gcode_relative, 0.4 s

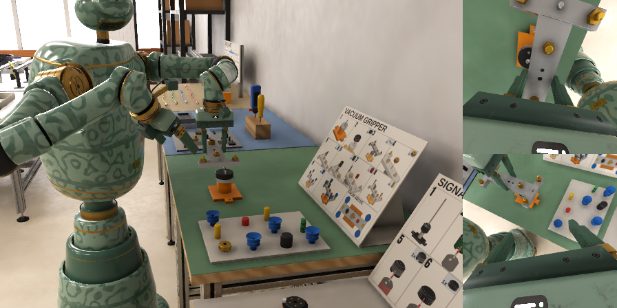R 381 -252 240, 31 57 -76, 87 -49 0, 110. L 415 -3 151, -2 0 -100, -93 -38 1, 48. Base. Camera 726 -1227 555, -19 93 -32, 98 21 0

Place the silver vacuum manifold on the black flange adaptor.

T1 G91 G1 X0.0 Y-0.3 Z-0.1
T2 G91 G1 X-5.1 Y-12.0 Z-15.1 A-0.4 B0.0 C1.3 S37.7
